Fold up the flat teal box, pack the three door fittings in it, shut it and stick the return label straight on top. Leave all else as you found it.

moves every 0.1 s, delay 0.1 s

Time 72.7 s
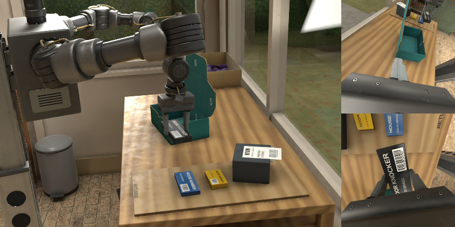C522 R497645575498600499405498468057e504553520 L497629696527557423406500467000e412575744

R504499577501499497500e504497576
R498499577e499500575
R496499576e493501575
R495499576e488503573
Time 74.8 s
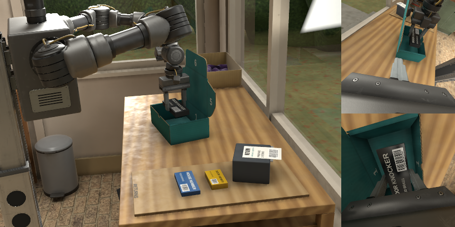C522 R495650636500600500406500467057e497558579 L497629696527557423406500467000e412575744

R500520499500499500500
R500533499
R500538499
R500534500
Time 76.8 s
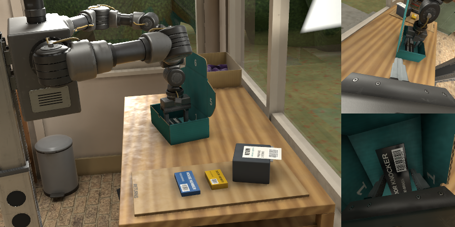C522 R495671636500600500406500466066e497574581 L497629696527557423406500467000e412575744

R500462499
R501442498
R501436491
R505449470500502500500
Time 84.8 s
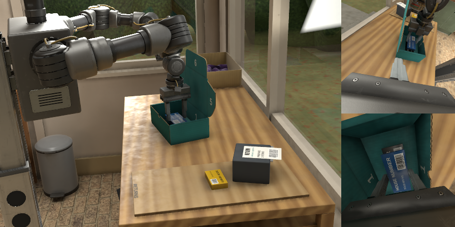C522 R495662636500600500406500467055e497566580 L497629696527557423406500467000e412575744

R500509500
hold
hold
hold
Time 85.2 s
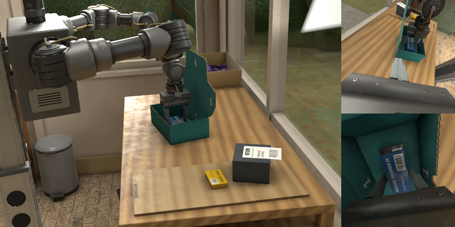C522 R495666636500600500406500467065e497570581 L497629696528557423406500467000e412575744

hold
R499498499
hold
hold
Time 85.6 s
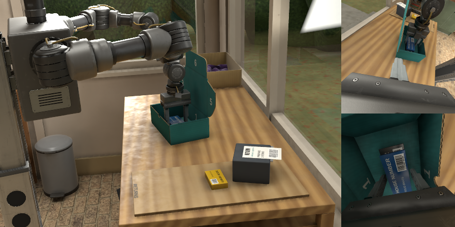C522 R495666636500600500406500467065e497570581 L497629696528557423406500467000e412575744

hold
hold
R501483500
R503465499
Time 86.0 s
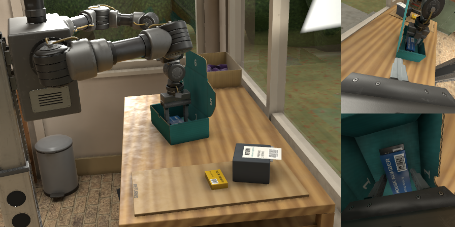C522 R495667636500600500406500467065e497570581 L497629696527557423406500467000e412575744

R505448493500498500500
R505445481500496500540e504458477
R510460461500491500540e511465459
R514481442500488500540e516478445
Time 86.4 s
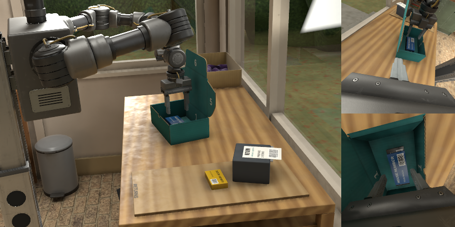C522 R497647631500600500407500464065e499554572 L497629696527557423406500467000e412575744

R518497430500485501536
R518500428500485501500
R518500428499485501500
R517500429499484500500e504493434
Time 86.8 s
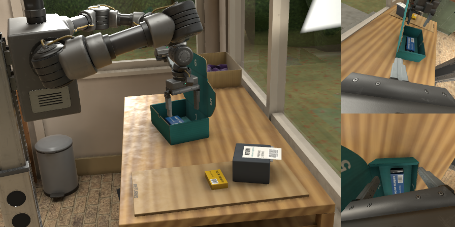C522 R503645609500600501414500448107e504552552 L497629696527557423406500467000e412575744

R516500431500482500500
R517501430500479500500
R518501430500473500500
R518502429499467500500
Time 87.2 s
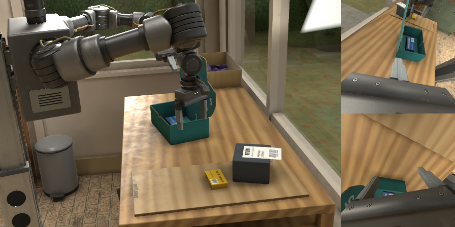C522 R511645578500600500432501426107e503550519 L497629696528557423406500467000e412575744

R518502430499462500500e484499442
R518503430499461500500e481499445
R518502430500460500500e478501447
R517505433500461500500
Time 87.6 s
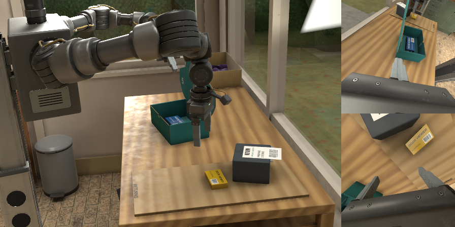C522 R517646554500600500469500405107e498550502 L497629696527557423406500467000e412575744

R514521445500468500500e485522462
R510536462500478500500e493531475
R506532480499488500500e499527488
R503514493
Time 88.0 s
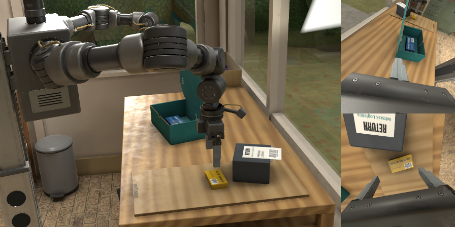C522 R522653532500600500512500401107e492557486 L497629696528557423406500467000e412575744

hold
hold
hold
hold
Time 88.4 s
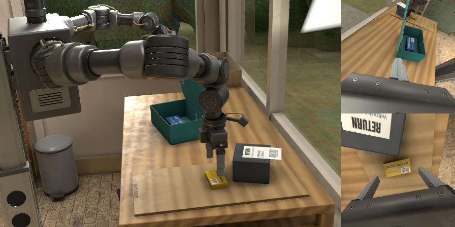C522 R523657530500600500516500401107e492560485 L497629696528557423406500467000e412575744

hold
hold
R500500501
hold
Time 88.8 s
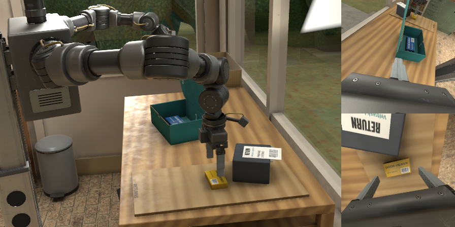C522 R523657530500600500516500401107e492560485 L497629696527557423406500467000e412575744

hold
hold
R501510500
R502520501
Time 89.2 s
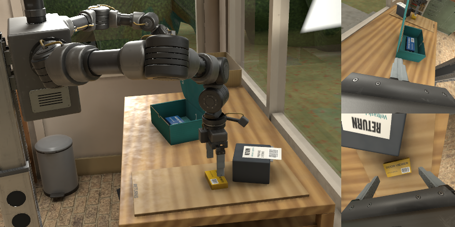C522 R523658530500600500516500401107e492561486 L497629696527557423406500467000e412575744

R501525502500499500500e504521501
R501522502
R500519500
R500517500
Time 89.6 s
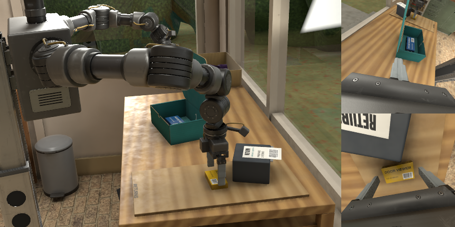C522 R524666531500600499517500401107e494567487 L497629696528557423406500467000e412575744

R499511500
hold
R500500500
R500500500501500500475
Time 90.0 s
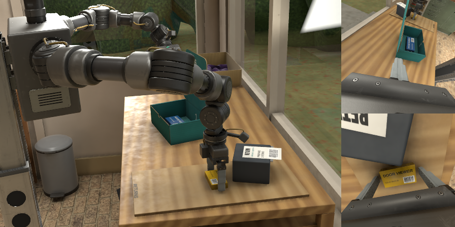C522 R523670531500600500517500401107e494569487 L497629696528557423406500467000e412575744

hold
hold
hold
hold
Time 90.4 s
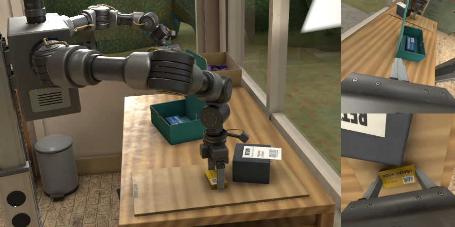C522 R524670531500600500517500401085e494569487 L497629696528557423406500467000e412575744

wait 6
R499499500
hold
hold
hold
R500485500
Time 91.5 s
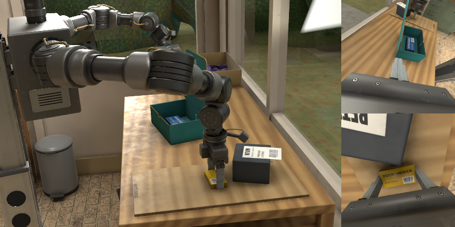C522 R523670531500600500517500401084e494569487 L497629696527557423406500467000e412575744

R500469500
R500448501500501500500
R498439505499504500500
R495450521499516500500e501472509
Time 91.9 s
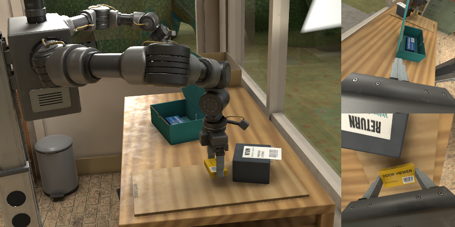C522 R523656531500600501516500401084e492564485 L497629696527557423406500467000e412575744

R492472538499530500500e511480525
R490489550500539501500e517483538
R490496554500542501500e519488543
R489499553500543500500e518494543
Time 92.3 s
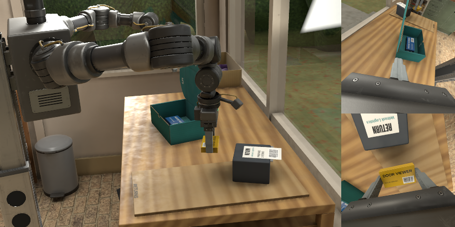C522 R520645548500600500470500405084e497554496 L497629696527557423406500467000e412575744

R488499553500543500500e517499543
R488499552500543500500e515501544
R488499554500543500500e512492549
R487500558500539500500e510491554
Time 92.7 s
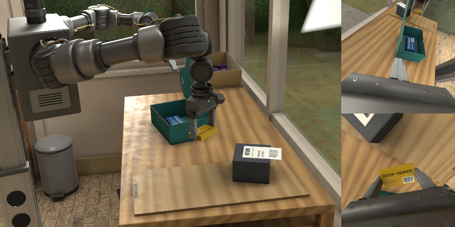C522 R516645569500600500423500436084e503553514 L497629696527557423406500467000e412575744

R485499563500534500500
R482499567500523500500
R480499569500513500500
R478499571
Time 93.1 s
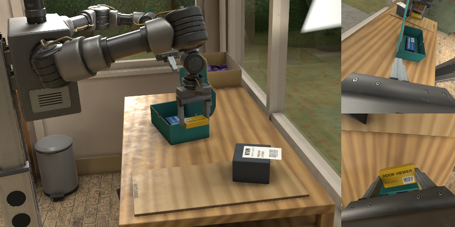C522 R510645591500600499406500465084e505552531 L497629696528557423406500467000e412575744

R478499571e492501569
R478499571e487500568
R478501569e483503566
R479510563e482511560
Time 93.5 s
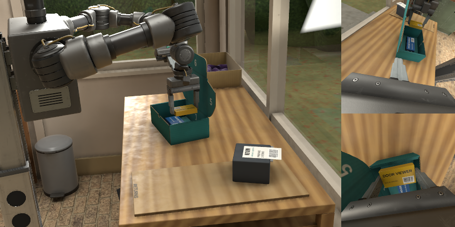C522 R502645618499600499406499467084e503553558 L497629696527557423406500467000e412575744

R483517553501500499500e482516552
R490515533
hold
hold
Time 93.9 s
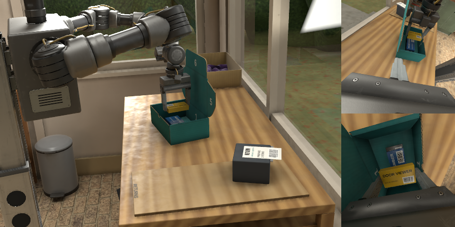C522 R496650636500600499406500467084e497558579 L497629697528557423406500467000e412575744

hold
hold
hold
R500513501
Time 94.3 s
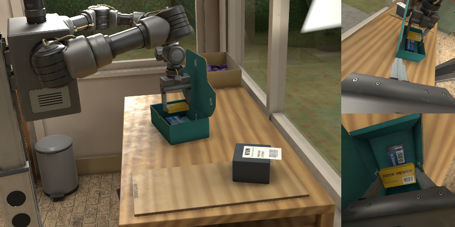C522 R496650636500600500406500467084e497558579 L497629696527557423406500467000e412575744

R500526500
R500530499
R501522499
R500516499
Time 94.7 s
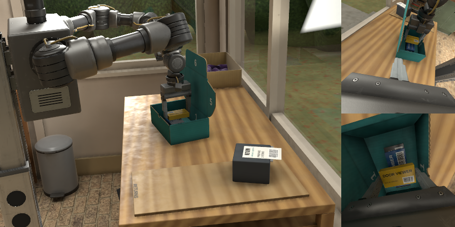C522 R496659636500600500406500467084e497565580 L497629696527557423406500467000e412575744

R499512499500500500510
R500508500
R501503500
hold
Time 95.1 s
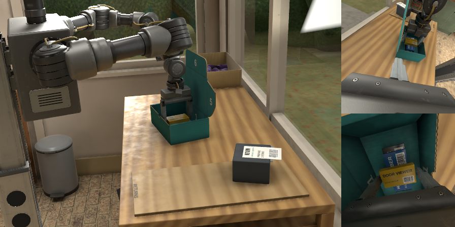C522 R496663636500600500406500467094e497568581 L497629696528557423406500467000e412575744

hold
hold
R499482499
R499463499
R498442499e497456492
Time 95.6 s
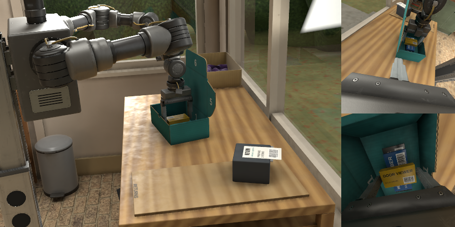C522 R496659636500600500406500467094e497563579 L497629696527557423406500467000e412575744

R497433498500500500460e491443493
R498426498500500500460e487439492
R499425497500500500460e481436491
R500426497500500501460e478440490
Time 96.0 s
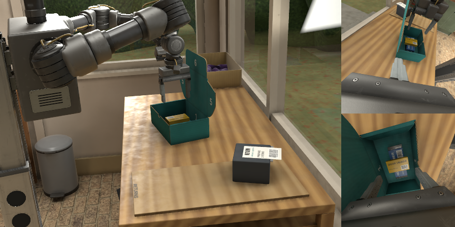C522 R496637635501600500406501467083e495547577 L497629696527557423406500467000e412575744

R502426496500500501460e475444491
R502426497500500501460e471447492
R506429497500500500460e469454497
R525443498e473470505
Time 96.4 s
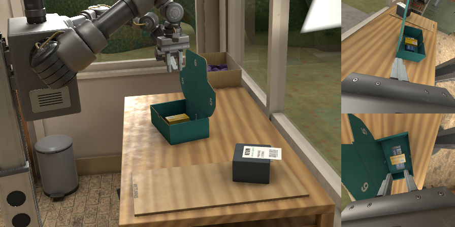C522 R496608634500600500406500467025e485524573 L497629696527557423406500467000e412575744

R546463499e482490517
R560490501e492509527
R560508502
R540513501
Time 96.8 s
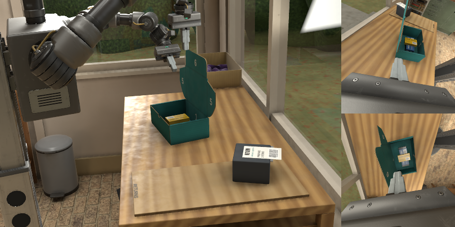C522 R513592634500600500406500467000e477520581 L497629696528557423406500467000e412575744

hold
hold
R498500499
hold
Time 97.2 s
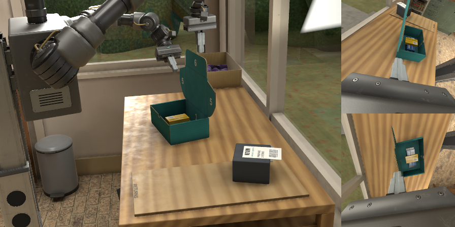C522 R520595634500600500406500467000e478523583 L497629696527557423406500467000e412575744

R501503500
R501507500
R500509499
R498509499
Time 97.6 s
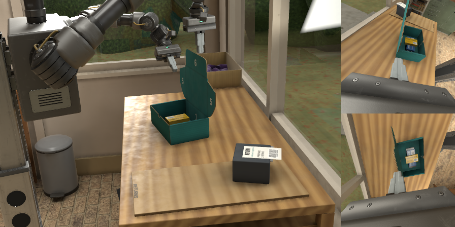C522 R520596634500600500406500467000e478523583 L497629696527557423406500467000e412575744

R495508498
R490506496
R486505494
R483506493
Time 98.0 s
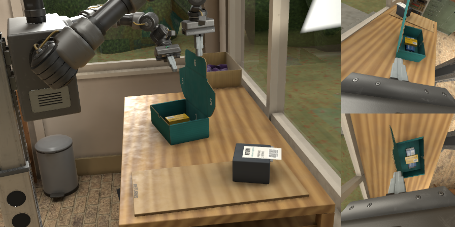C522 R518598633500600500406501467000e481523579 L497629696528557423406500467000e412575744

R482509493
R481512492
R480517492499499501500
R480524492
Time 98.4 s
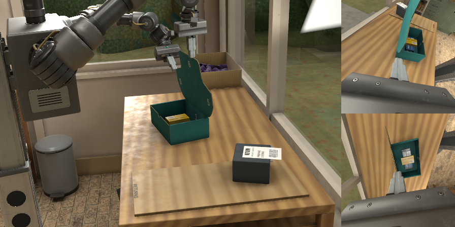C522 R511599631501600501406501467000e482521573 L496629696528557423406500467000e412575744

R483532493
R488537495
R493535497
R497533498
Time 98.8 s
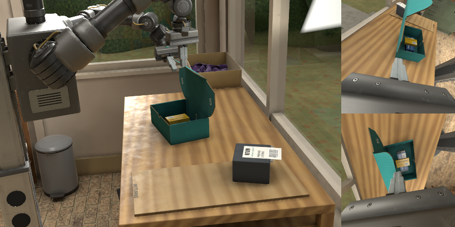C522 R504607628500600500406500466000e487524569 L497629696528557423406500467000e412575744

R501530500e508515503
R506527501
R500518492502500501500
R487504472505500502500
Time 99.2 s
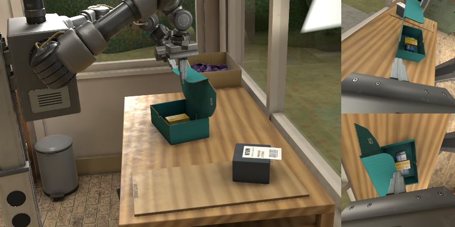C522 R504618628500600500406500466000e490530569 L497629696528557423406500467000e412575744

R488493451510500504500
R503490437517500506500
R521494436523501508500e517520386
R531499441526500510500e508532386
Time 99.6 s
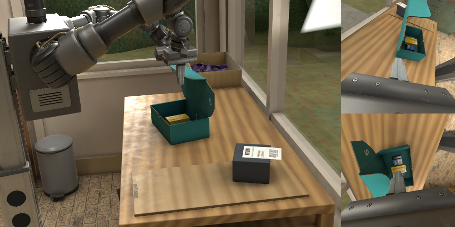C522 R503618611494599516406500466000e499534533 L497629696528557423406500467000e412575744

R535506456526500511500
R537512473526500511500
R539517486527501511500 L503501495500500501500
R541520491527501511500 L510500483499500502500
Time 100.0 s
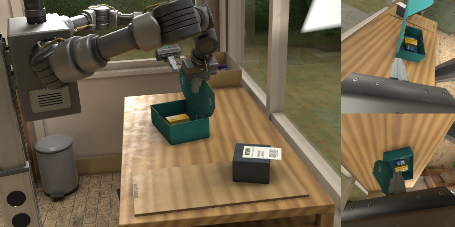C522 R516620595481585549406499466000e499551503 L497629696528557423406500467000e413575744

R541520498526501510500 L513500477499500503500
R540519508523500509500 L509500484
R530514513517500506500
R514507511509500503500
